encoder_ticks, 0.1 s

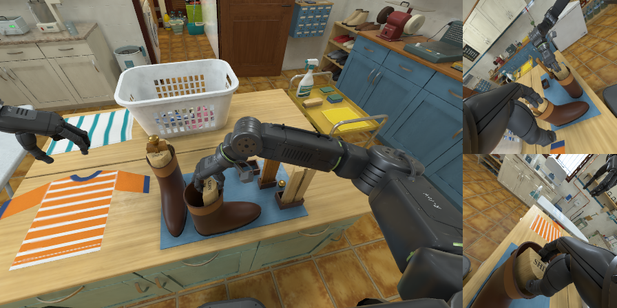R joints 66 31 -75 111 80 -63 -13, 419 25 263, 0 0 -100, 4 100 0, 34, tips 13 14 104, 20 61 106, 5 61 105, -8 35 47, -18 35 43. L joints 114 82 -100 107 122 -75 -43, 434 319 419, -1 0 -100, -38 93 0, 52, tips 13 -7 105, 20 -72 105, 6 -72 105, -8 -34 55, -18 -33 50. Torso joints 898. Base. Head -6 48. Camera 133 -6 717, 66 -7 -74, -10 -100 0
2800,2405,1197,3313,2956,1330,1897,34,13,14,104,20,61,106,5,61,105,-8,35,47,-18,35,43,3343,2978,911,3266,3436,1199,1561,52,13,-7,105,20,-72,105,6,-72,105,-8,-34,55,-18,-33,50,898,0,0,2048,1983,2594

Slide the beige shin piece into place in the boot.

2803,2403,1199,3303,2975,1325,1867,19,15,36,99,19,50,103,5,52,102,-9,35,48,-18,34,43,3343,2978,911,3267,3436,1199,1561,52,13,-7,105,20,-72,105,6,-72,105,-8,-34,55,-18,-33,50,899,0,0,2048,1984,2593
